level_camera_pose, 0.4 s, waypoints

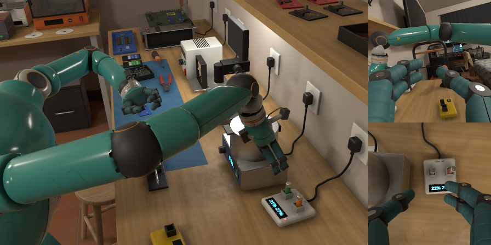R 181 595 742, 35 93 8, 31 -3 -95, 45, tips 0 -32 146, 12 30 146, -12 30 146. L -137 475 851, 32 -23 -92, -90 22 -37, 21, tips 0 19 145, 12 -18 146, -12 -19 147. Camera 747, -4 53 85, 100 7 0
R545649435535593508531497405045t500500500i500500500m500500500 L466619463532477408410522463021t500500500i500500500m500500500

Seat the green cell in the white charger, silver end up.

R536639434535593511531500405045i500501500
